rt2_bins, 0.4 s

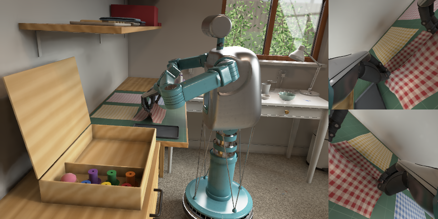R 455 -103 62, 0 0 -100, 99 -12 0, 0, tips 16 42 122, 23 53 124, 5 52 123. L 478 86 69, 0 0 -100, -99 13 0, 0, tips 15 -42 124, 25 -46 124, 6 -44 124. Base. Camera 315 1421 532, 5 -94 -32, -100 -7 4

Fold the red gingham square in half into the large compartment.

0 128 126 132 128 128 128 255 128 128 128 128 128 128 128 128 128 128 128 128 128 128 128 255 128 128 128 128 128 128 128 128 128 128 128 128
